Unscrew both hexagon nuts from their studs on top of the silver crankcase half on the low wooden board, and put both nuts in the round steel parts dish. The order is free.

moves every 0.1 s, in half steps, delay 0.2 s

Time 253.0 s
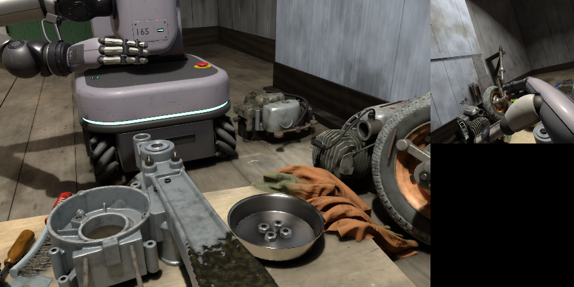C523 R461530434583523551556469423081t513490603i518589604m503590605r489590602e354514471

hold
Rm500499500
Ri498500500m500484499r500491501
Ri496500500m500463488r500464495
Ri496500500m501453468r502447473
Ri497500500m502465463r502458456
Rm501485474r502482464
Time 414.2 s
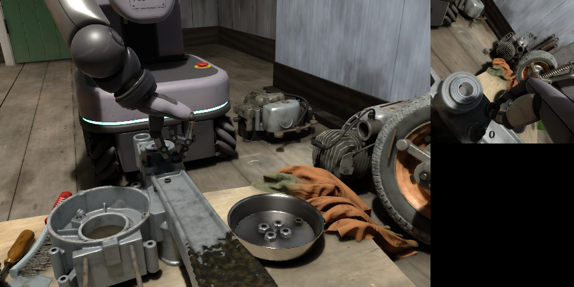C523 R483565393500600500598500520005t514527605i513552606m506537555r491536548e425470426

R499496501500654500500e473472507
R497498503500652500500i500502500m500500502r500499503
R496500501500652503500t499500500m500501503r500499504
R494500503500652503500m500500504r500499505
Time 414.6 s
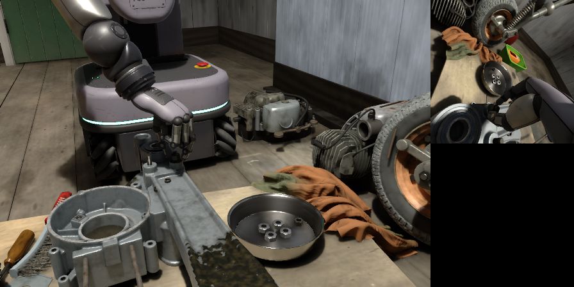C523 R483564393501600500580499441009t514524604i513554605m506537555r491535548e419465427

R499498501500652503500m500500503r501499504
R499498501499652501500t499500500r501499503
R501498501499650501500m500500502r500500502
R501498501499650501500
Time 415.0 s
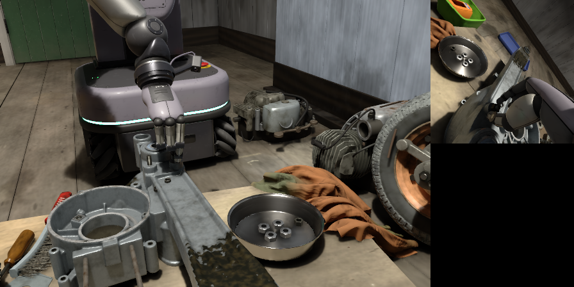C523 R483564393501600501510501400010t513524604i513555605m506537559r492534554e427467427

R500498503500650503500m500500502
R500498503500652503500
R500498503501644501500
R500500506501604501500m500500501
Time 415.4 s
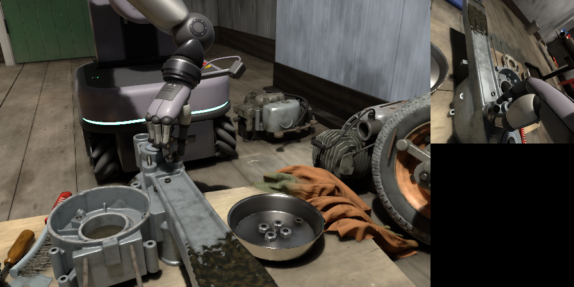C523 R483564393501600500433500426010t513524604i513555605m506537561r491534555e441475428

R499500504501558501500
R500498503
hold
hold
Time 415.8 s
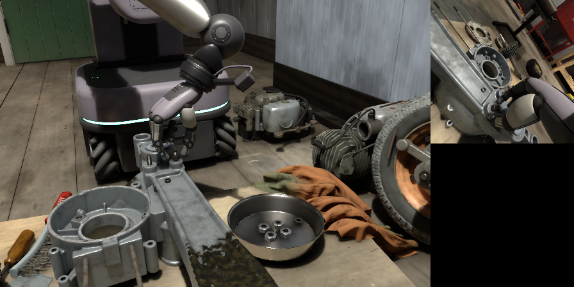C523 R483565393500600501407500463010t513524604i513555605m506537562r491534555e447482430

hold
R500500500499502499500t500505500i500495500
R499500499499504499500
R500500500500502500500i501494500
R499498501500490500500i500497499
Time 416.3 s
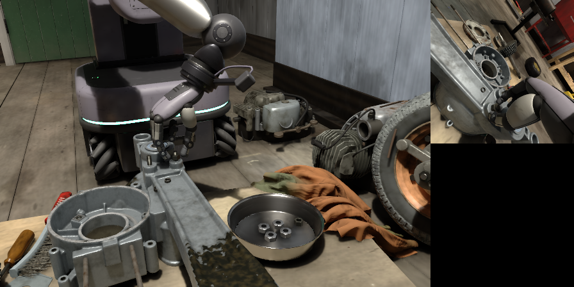C523 R483565393500600500407500464005t513527604i513552606m506537562r491534555e447482430

R499498501499452501500t501506498i501493498m500500499r500500499
R499498501499408501500t501507498m500500497r500500497
R499498501500374500500t500508498i501492498e437442484
R499498501500358500500i501493498m500500497
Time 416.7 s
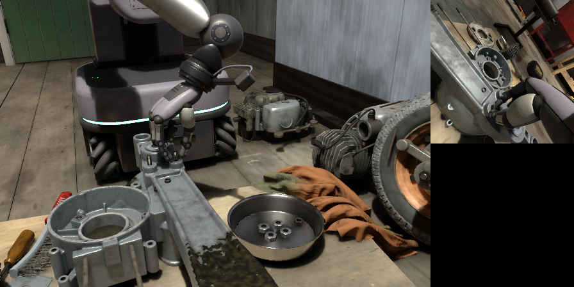C523 R483565393500600500415500447003t513528604i513550605m506537561r491534554e445479429

R499498501500354500500t500507498m500500497r500500498
R499498501500354500500r500500498
R499498501500354500500m500500497r500500498
R497498500500352500500
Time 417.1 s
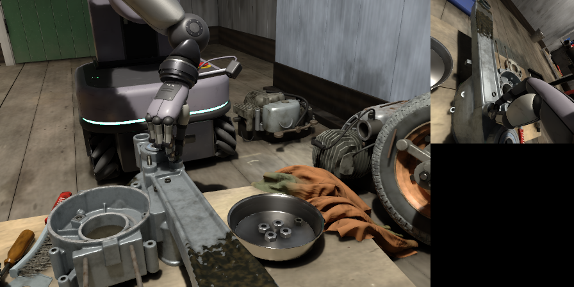C523 R483565393500600500478500403003t513527605i513549605m506537557r491534551e433470427

R497498500500352500500m500500498r500501498
R499498499500352500500
R499498499500352500500
R500498497500352500500
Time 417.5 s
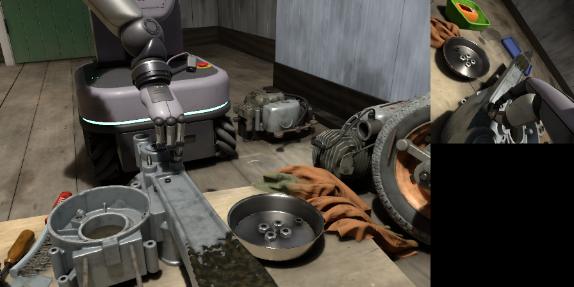C523 R483564393500600500555500417003t514528604i513550606m506537555r491535549e421465427

R500498497500354500500e520512497
R500498497500354500500
R500498497500354500500
R501498499500358500500
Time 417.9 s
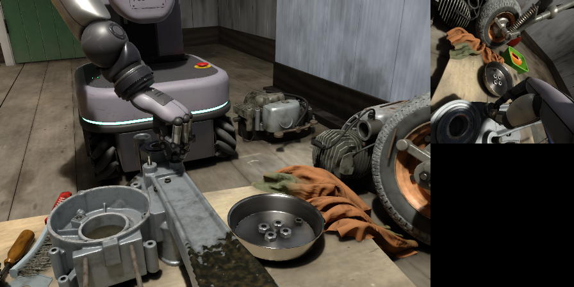C523 R483564393500600500598500482003t514528604i513550605m506537554r491535549e422466427

R500498500500388500500
R500498500500432500500t499506498i501495498
R499498501500506500500t499502500i500498500
R499498501500574500500t500498500i500499500
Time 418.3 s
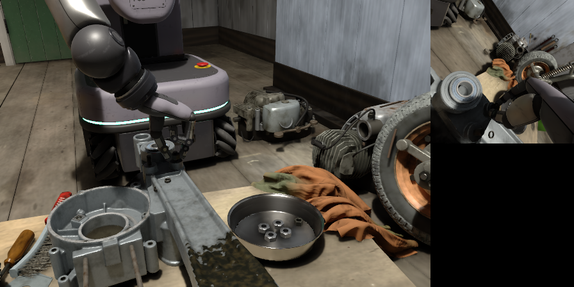C523 R483564393500600500588500547003t514529604i513551606m506537554r491535549e429475425

R499498501500622500500t500497500i500501500e452434508
R499498501500644500500t501496500i500502499
R499498501501650501500i500502499
R497498503501652501500t501498500
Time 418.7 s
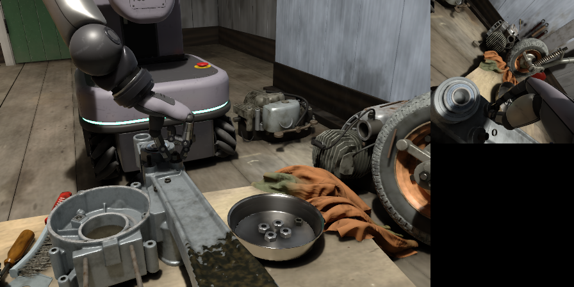C523 R483564393501600500600499499007t514525604i513552606m506537554r491535549e423467426

R496498501501652501500
R496498501499652501500t499500500i500502500m500500502r500499503e501514496
R496498501499652501500m500500503r500499504
R497498503497652503500i500501500m500500504r500499505
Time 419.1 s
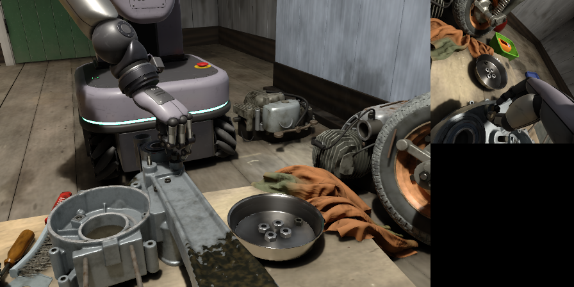C523 R483564393501600501574500433010t514523604i513554605m506537554r491535549e420464427

R499498501500650503500t499501500m499501503r500500504
R499498501500650503500m499501503
R500498500499650501500m500500502e585550507
R500498503499652501500r500500501
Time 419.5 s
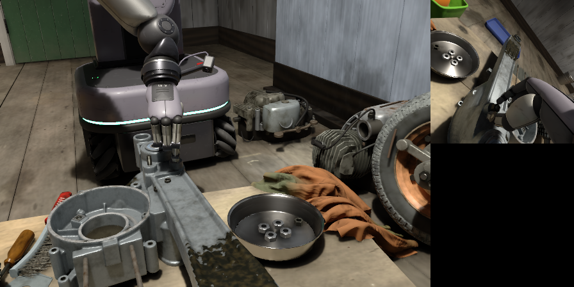C523 R483564393501600501489501401010t513524605i513555605m505538559r491534555e430469427

R500498503500652503500m500500501
R500498503500644503500m500500501
R500498506501604501500
R500500506501558501500m500500501
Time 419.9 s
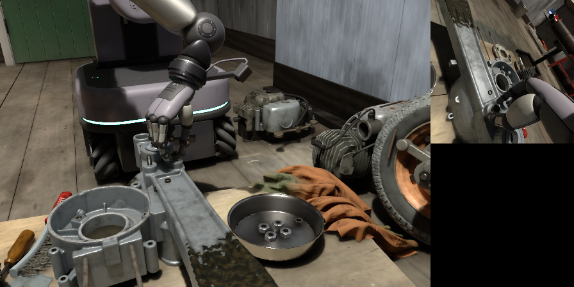C523 R483564393501600500419500441010t513524605i513555605m505537561r491534555e443479428

hold
Rm500499501
hold
R500498500
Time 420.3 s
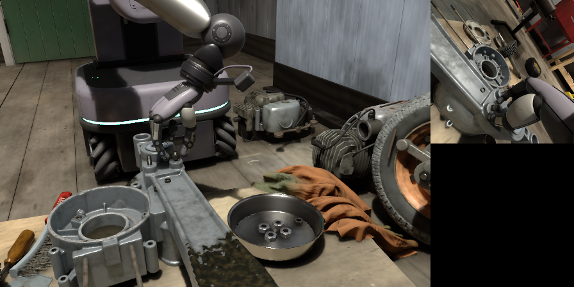C523 R483564393500600501407500463009t513524605i513555605m506537562r491534555e446483429

R500498500500506500500t500505500i500496500
R500498500500518500500
R500498500500522500500t500505500i500496500
R500498500499514501500t500501500i500499500
R499498501497478500500t500505498i500496499r500500499
R499498501499430499500t501507497i501494498m500500497r500500497
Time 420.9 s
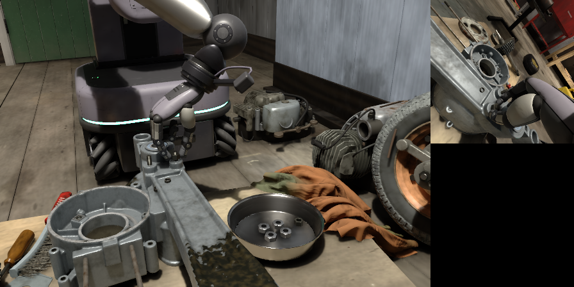C523 R483564393500600501404500471004t513528605i513552605m506536562r491534555e447484430

R497498500500386500500
R497498500500362500500t500508498i501494498
R499496501500352500500m500500497r500500498
R497496503500350500500i501495499r500500498
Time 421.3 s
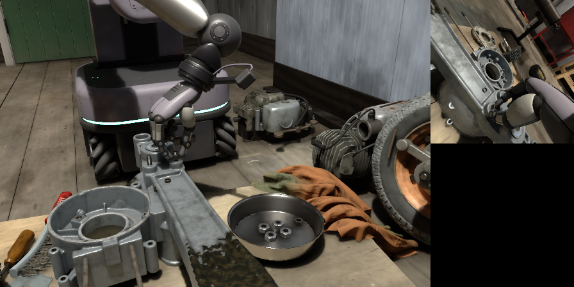C523 R483564393500600500421500438003t513528604i513550605m506537559r491534553e441477428

R497496500500348500500i501496499m500500497r500500498
R497498500500348500500
R499498499500348500500m500500498r500501498e411470498
R499498499500348500500
